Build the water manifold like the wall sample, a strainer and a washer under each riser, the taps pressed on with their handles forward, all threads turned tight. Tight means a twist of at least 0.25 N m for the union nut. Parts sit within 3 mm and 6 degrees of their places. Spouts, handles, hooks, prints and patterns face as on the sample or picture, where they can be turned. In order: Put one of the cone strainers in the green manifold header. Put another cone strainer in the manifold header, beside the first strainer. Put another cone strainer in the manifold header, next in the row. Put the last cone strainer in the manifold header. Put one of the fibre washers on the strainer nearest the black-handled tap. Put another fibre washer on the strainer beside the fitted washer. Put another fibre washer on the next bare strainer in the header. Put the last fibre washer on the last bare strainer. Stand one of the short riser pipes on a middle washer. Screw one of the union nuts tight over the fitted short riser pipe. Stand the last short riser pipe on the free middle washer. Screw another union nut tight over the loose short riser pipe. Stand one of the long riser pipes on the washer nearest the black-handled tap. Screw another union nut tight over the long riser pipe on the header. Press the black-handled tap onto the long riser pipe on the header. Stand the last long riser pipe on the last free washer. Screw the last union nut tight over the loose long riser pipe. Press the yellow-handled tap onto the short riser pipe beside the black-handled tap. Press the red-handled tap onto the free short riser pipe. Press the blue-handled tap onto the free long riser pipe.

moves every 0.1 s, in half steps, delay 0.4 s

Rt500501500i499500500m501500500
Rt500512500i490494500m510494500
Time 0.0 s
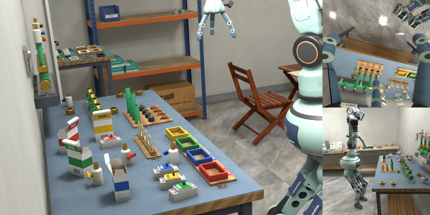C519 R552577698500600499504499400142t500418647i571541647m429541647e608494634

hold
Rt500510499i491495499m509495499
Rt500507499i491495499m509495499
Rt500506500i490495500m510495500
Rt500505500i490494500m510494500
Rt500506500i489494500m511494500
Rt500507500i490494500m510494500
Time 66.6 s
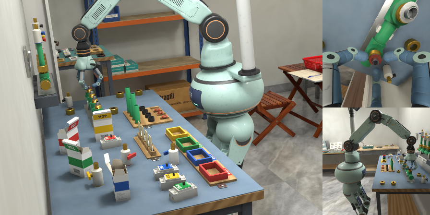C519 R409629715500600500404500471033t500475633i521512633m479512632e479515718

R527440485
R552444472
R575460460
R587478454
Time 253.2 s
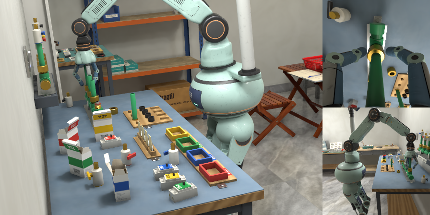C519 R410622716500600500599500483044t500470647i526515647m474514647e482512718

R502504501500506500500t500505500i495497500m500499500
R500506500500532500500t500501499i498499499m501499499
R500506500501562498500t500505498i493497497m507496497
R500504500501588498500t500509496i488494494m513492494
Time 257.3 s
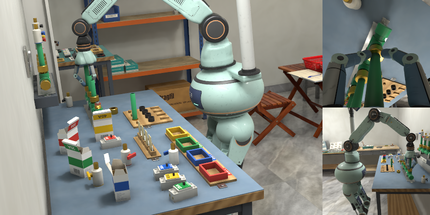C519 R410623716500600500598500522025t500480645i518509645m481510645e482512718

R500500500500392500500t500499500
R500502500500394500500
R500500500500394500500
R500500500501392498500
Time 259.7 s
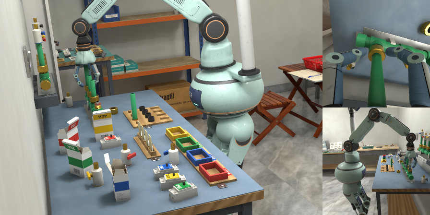C519 R410623716499600500512500401043t500470647i526515646m474515646e482511718

R500500500500406500500
R500500500500424500500
R500500500500454500500
hold
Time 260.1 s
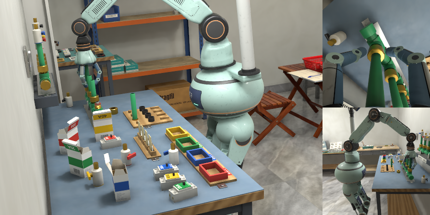C519 R410622716500600500580500440043t500470647i526515646m474515646e482512718

hold
hold
R500504500500502500500t500505500i496498500m504498500
R500508500500504500500
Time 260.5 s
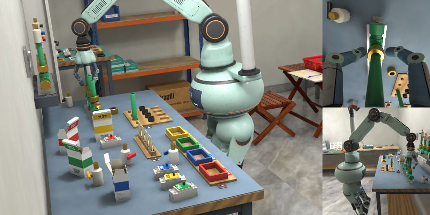C519 R410623716500600500598500483043t500470647i526515646m474515646e482512718

Rt500505500i496498500m504498500
R500504500500506500500t500505500i496498500m504498500
R500506500500532500500t500505500i496498500m504498500
R500504500500562500500t500500499i496498500m499500500
R502504501500586500500t500503499i498499499m502498499
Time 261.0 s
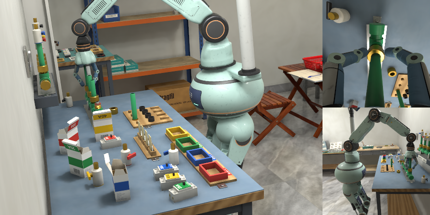C519 R410623716500600500598500481037t500474647i523513646m477513646e482512718

R502506501500602500500t500507497i494496497m507494497
R500506500500608500500i494498497
R500506500500608500500i495498498m506495498
R498506501500608500500t500503499i495498498m506496497
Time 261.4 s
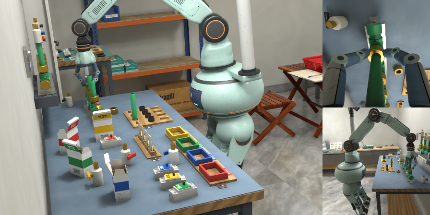C519 R410623716500600500591500459032t500477647i520512647m479513647e482512718

R498506501500610500500t500504499i494497498m507495497
R499506502500608500500i492497497m508494496
R499506502500610500500t500505498i491496496m509493496
R499506502500610500500t500506498i490495496
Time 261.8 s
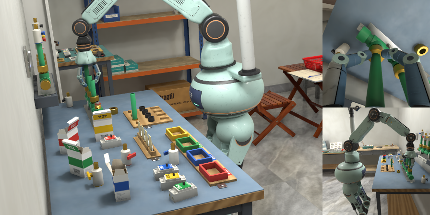C519 R410623716499600500536500407024t500481645i518509645m482512646e482512718

R499506502500608500500t500507497i489494495m511492495
R499506502500608500500
R499506502500608500500
R499506502499608502500
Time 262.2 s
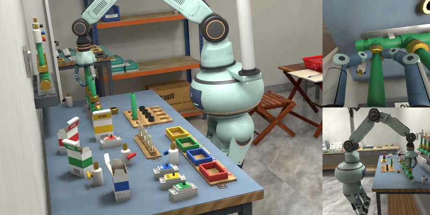C519 R410623716500600500455500411024t500482645i518510645m482512646e482512718

R501506504499608502500
R501506504498610499500
R501506502498610499500
R501506502500608500500
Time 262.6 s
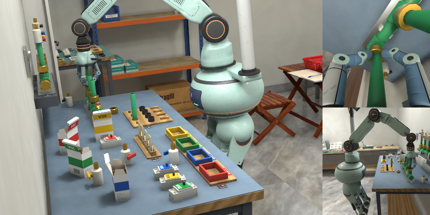C519 R410623716500600500404500472024t500482645i518509645m482512646e482512718

R501506502500610500500
R501506502500610500500
R501506502500610500500
R501506502500608500500
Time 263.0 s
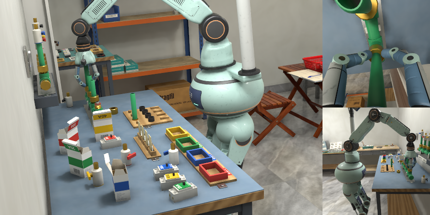C519 R410623716500600500413500550024t500482645i519509645m483513646e482512718

R501506502500608500500
R502506501500608500500
R502506501500608500500
R502506501500610500500
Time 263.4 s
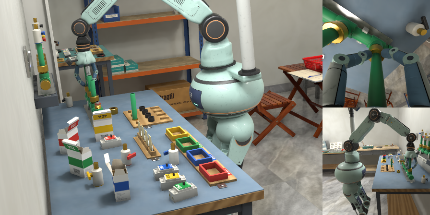C519 R410623716500600500478500598024t500482645i519509645m483512646e482512718

R502506501500606500500
R502506501500596500500
R502506501500578500500
R500506500500548500500
